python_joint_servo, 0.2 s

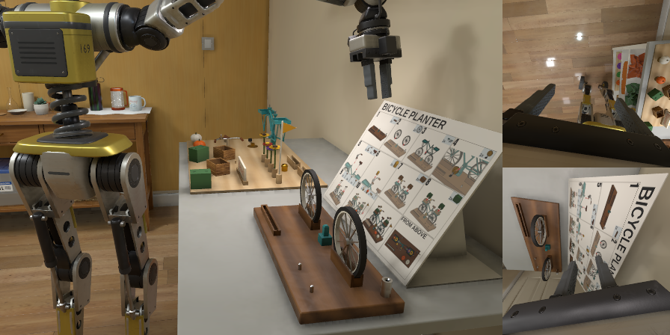R joints 46 127 -98 49 126 -70 -120, -101 -789 300, -20 -15 -97, 61 -79 0, 34. L joints 122 53 -97 117 116 -98 65, 353 197 382, 0 0 -100, 0 -100 0, 110. Torso joints 484. Base. Camera -1013 -627 404, 95 13 -30, 14 -99 1
right.servo_j([0.800, 2.214, -1.705, 0.856, 2.203, -1.220, -2.088])
right.gripper.move(0.034)
left.servo_j([2.135, 0.920, -1.686, 2.043, 2.027, -1.713, 1.139])
left.gripper.move(0.110)
torso.move(0.484)
base.move(0.000, 0.000, 0.000)

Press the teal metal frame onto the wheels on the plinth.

right.servo_j([0.801, 2.215, -1.706, 0.857, 2.203, -1.219, -2.088])
base.move(0.000, 0.000, 0.120)
